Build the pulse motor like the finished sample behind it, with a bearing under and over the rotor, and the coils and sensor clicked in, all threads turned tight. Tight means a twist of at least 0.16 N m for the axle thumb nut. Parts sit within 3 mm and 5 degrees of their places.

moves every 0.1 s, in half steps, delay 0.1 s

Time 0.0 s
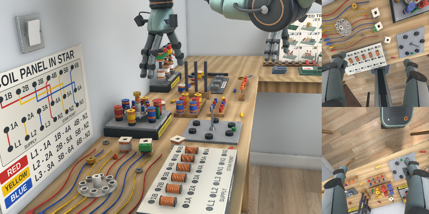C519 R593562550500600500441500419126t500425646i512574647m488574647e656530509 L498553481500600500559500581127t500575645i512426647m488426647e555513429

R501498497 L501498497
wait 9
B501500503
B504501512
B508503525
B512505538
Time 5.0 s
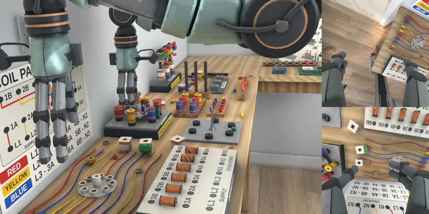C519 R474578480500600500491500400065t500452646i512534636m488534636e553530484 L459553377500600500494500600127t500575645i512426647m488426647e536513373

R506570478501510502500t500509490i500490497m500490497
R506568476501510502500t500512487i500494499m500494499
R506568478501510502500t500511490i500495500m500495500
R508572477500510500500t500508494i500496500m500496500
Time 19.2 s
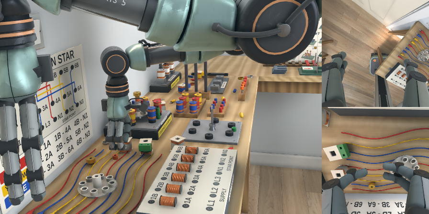C519 R467605474500600500479500402031t500475630i512523631m488523631e544534489 L455552353500600500475500597127t500575645i512426647m488426647e532513364

R482498477500502500500
R470498458
R463500444500504500500
R455506432500506500500
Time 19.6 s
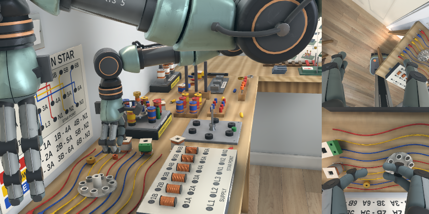C519 R462605468500600500478500402031t500475630i512523631m488523631e541534484 L454553353500600500475500597127t500575645i512426647m488426647e531512364

R452514429501506502500
R458524437501504502500
R465528451500504500500
R483524473500504500500
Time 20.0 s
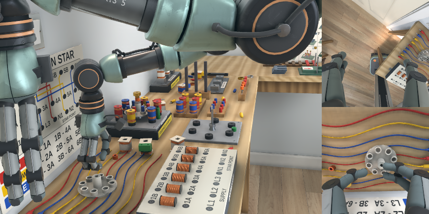C519 R452609454500600500474500403031t500475630i512523631m488523631e529531471 L454553353500600500475500597127t500575645i512426647m488426647e532513364

R493516488
R500508496
hold
hold
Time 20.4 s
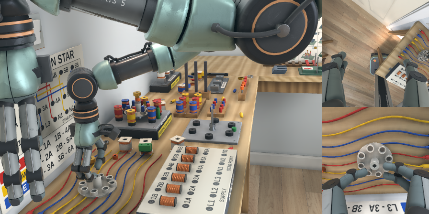C519 R450613451500600500473500404031t500475630i512523631m488523631e524528468 L454553353500600500475500597127t500575645i512426647m488426647e532513364

hold
R506502500
R510508503
R510514503
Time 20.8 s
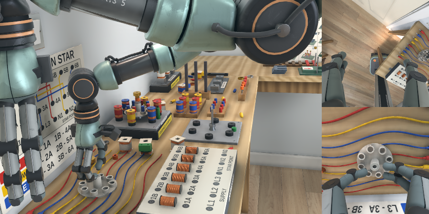C519 R451613451500600500473500404031t500475630i512523631m488523631e524529468 L454553353500600500475500597127t500575645i512426647m488426647e532513364

R507518501
R502518499
R502516499
R502508499
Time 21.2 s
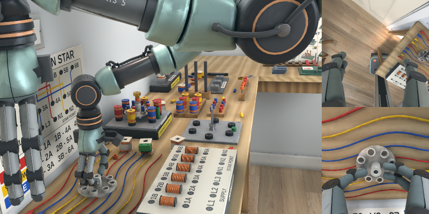C519 R451618451500600500473500404031t500475630i512523631m488523631e524528468 L454553353500600500475500597127t500575645i512426647m488426647e532513364

hold
hold
hold
Rt500505500i500496500m500495500
Ri500495500
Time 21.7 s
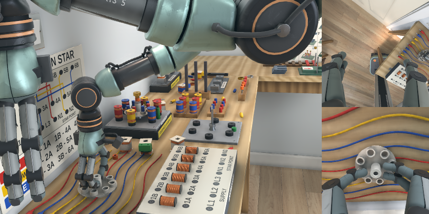C519 R451619451500600500473500404031t500475630i512523631m488523631e523528467 L454553353500600500475500597127t500575645i512426647m488426647e532513364

Rt500505500i500495500m500495500
Rt500503500i500495500m500494500
Rt500502500i500495500m500495500
Rt500503500i500495500m500494500
